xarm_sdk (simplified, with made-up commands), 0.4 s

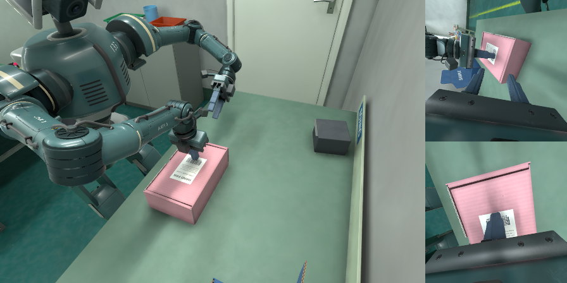R 368 28 99, 1 20 -98, 100 0 1, 0. L 366 188 172, 0 -86 -51, -1 51 -86, 50. Base. Camera 700 -461 676, -35 66 -66, 90 42 -6
right.set_servo_cartesian([367.8, 27.6, 98.6, 179.3, -11.5, 90.1])
right.set_gripper_position(0)
left.set_servo_cartesian([365.8, 187.9, 171.6, -120.4, -0.2, -179.7])
left.set_gripper_position(388)
base.move(0.0, 0.0, 0.0)

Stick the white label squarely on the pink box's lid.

right.set_servo_cartesian([368.1, -35.3, 147.0, 179.6, -11.2, 90.0])
right.set_gripper_position(324)
left.set_servo_cartesian([366.1, 188.0, 171.7, -120.4, -0.3, -179.7])
base.move(0.2, 0.0, 0.0)
